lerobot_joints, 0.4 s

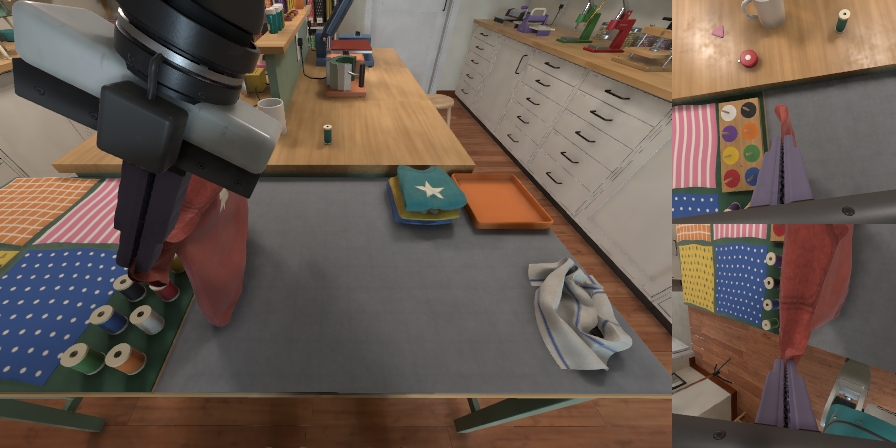R joints 142 3 -111 95 -13 48 62, 293 181 1074, -17 53 -83, -4 -85 -53, 3. L joints 124 26 -107 73 101 -87 -136, 607 190 1074, 35 9 -93, 2 -100 -9, 3. Torso joints 287. Base. Head 0 46. Camera 151 0 1257, 70 0 -72, 0 -100 0
{"right_j1.pos": 142.2, "right_j2.pos": 2.5, "right_j3.pos": -111.5, "right_j4.pos": 95.2, "right_j5.pos": -13.2, "right_j6.pos": 48.1, "right_j7.pos": 62.2, "right_grip.pos": 2, "left_j1.pos": 123.7, "left_j2.pos": 26.0, "left_j3.pos": -107.2, "left_j4.pos": 72.6, "left_j5.pos": 101.3, "left_j6.pos": -86.5, "left_j7.pos": -136.4, "left_grip.pos": 2, "t1.pos": 286.6, "forward.pos": 0.0, "left.pos": 0.0, "turn_left.pos": 0.0, "pan.pos": -0.1, "tilt.pos": 45.7}

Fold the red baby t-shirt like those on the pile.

{"right_j1.pos": 141.7, "right_j2.pos": 7.7, "right_j3.pos": -114.8, "right_j4.pos": 104.9, "right_j5.pos": -15.7, "right_j6.pos": 42.6, "right_j7.pos": 60.5, "right_grip.pos": 0, "left_j1.pos": 121.7, "left_j2.pos": 23.0, "left_j3.pos": -109.1, "left_j4.pos": 75.9, "left_j5.pos": 100.4, "left_j6.pos": -81.6, "left_j7.pos": -129.9, "left_grip.pos": 0, "t1.pos": 286.6, "forward.pos": 0.0, "left.pos": 0.0, "turn_left.pos": 0.0, "pan.pos": -0.1, "tilt.pos": 45.8}
